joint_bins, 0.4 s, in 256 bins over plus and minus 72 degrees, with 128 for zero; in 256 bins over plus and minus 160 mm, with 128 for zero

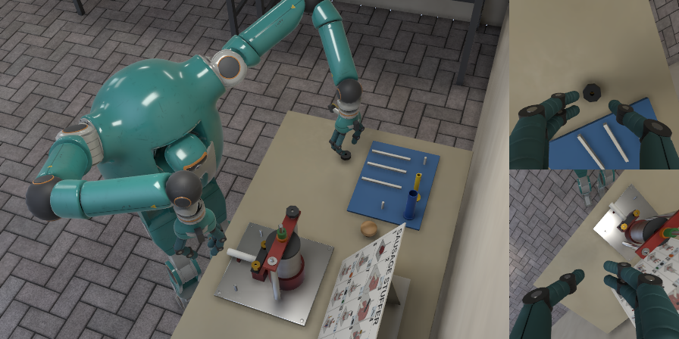R joints 126 59 -89 85 118 -96 -22, 490 -153 351, -1 0 -100, 26 96 0, 27, tips 0 -22 145, 12 22 147, -12 21 147. L joints 60 114 -80 121 -85 53 110, 290 486 61, 0 0 -100, 2 100 0, 41, tips 0 30 146, 12 -29 147, -12 -29 147. Torso joints 466. Base. Camera 1176 -390 1463, -55 32 -77, 60 79 -10

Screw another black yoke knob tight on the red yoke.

128 128 128 128 128 128 128 55 128 128 128 128 128 128 128 128 128 127 127 127 127 127 126 129 84 128 128 128 128 128 128 128 128 128 128 128 128 128
